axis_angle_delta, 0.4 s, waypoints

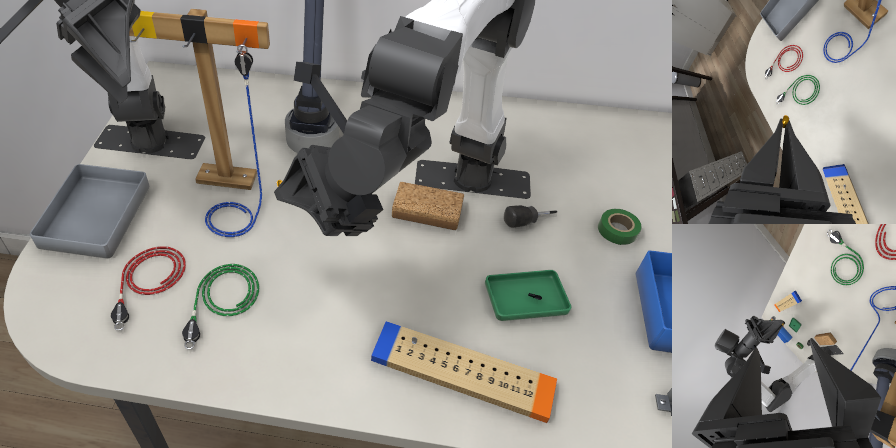R 350 -144 347, 27 72 -64, -51 -46 -73, 66. L 376 48 235, 8 -63 -77, -58 60 -55, 5. Camera 895 204 767, -66 -12 -74, -17 99 0

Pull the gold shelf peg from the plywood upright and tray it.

right position: -0.1 0.0 0.1; gripper: 7.5
left position: -1.1 6.7 -3.4; rotation: 0.88 -0.11 0.47 15.9; gripper: 0.0
